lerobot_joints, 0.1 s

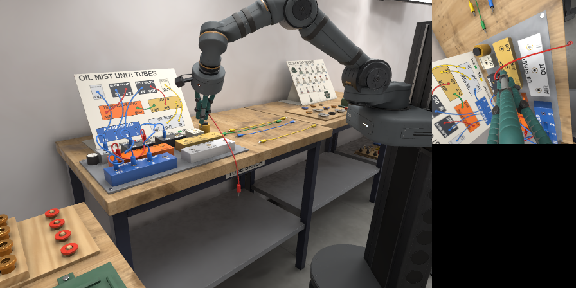R joints -40 31 45 71 -54 73 119, 680 31 945, 18 -47 -86, -88 33 -36, 15. Torso joints 715. Base. Camera 566 995 1184, 6 -94 -33, -100 -7 0
{"j1.pos": -40.0, "j2.pos": 31.4, "j3.pos": 45.3, "j4.pos": 70.6, "j5.pos": -54.1, "j6.pos": 72.8, "j7.pos": 118.7, "grip.pos": 12, "t1.pos": 715.4, "forward.pos": 0.0, "left.pos": 0.0, "turn_left.pos": 0.0}

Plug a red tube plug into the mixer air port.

{"j1.pos": -40.3, "j2.pos": 33.0, "j3.pos": 47.6, "j4.pos": 71.9, "j5.pos": -53.8, "j6.pos": 68.1, "j7.pos": 121.4, "grip.pos": 0, "t1.pos": 715.5, "forward.pos": 0.1, "left.pos": 0.1, "turn_left.pos": 0.0}
